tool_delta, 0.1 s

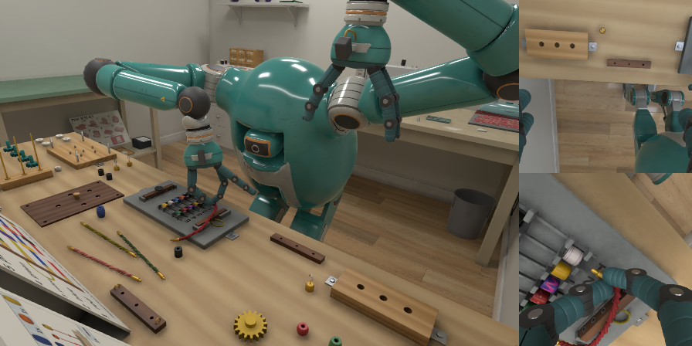R -101 394 685, 16 98 -15, 98 -14 11, 40, tips 0 -3 142, 12 6 144, -12 104 128. L 154 140 525, 0 100 0, -80 0 60, 126, tips 0 75 145, 12 -74 147, -12 -74 147. Base. Camera 434, 2 42 91, 100 -4 0

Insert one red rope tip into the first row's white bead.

R500500500500500500485t500517488i500484493m500499500 B500500500
